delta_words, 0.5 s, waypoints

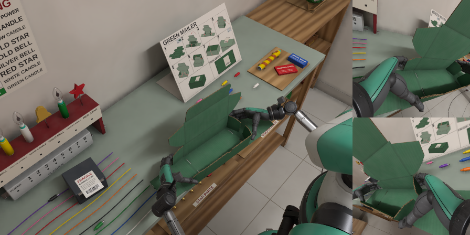R 248 1088 858, -67 40 -63, -68 1 73, 96, tips 14 -24 116, 21 117 117, 4 116 120, -13 112 119, -28 109 99. L 25 1096 674, 66 53 54, 63 0 -78, 96, tips 14 24 116, 21 -116 118, 4 -114 121, -13 -116 116, -28 -109 99. Base. Camera 1142, 0 76 64, 100 0 0

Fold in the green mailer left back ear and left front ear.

R near 1t500500500i500500500m500499500r500500500l500500500 L right 1 up 3 tipaway 0t501499500i500511505m500510505r500513505l500506504 B500500500
